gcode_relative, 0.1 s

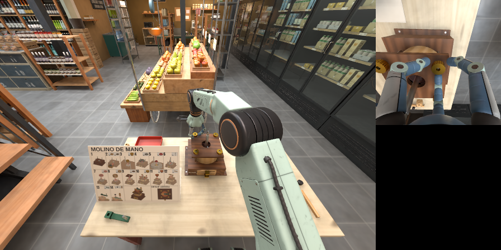R 590 168 179, 0 -1 -100, 88 -48 1, 39, tips 0 -28 146, 24 14 146, -23 13 147. Base. Head 0 41. Camera 59 210 717, 75 0 -66, 0 -100 0

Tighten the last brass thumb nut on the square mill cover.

G91 G1 X0.0 Y0.0 Z0.0 A-0.1 B-0.1 C12.1 S38.6
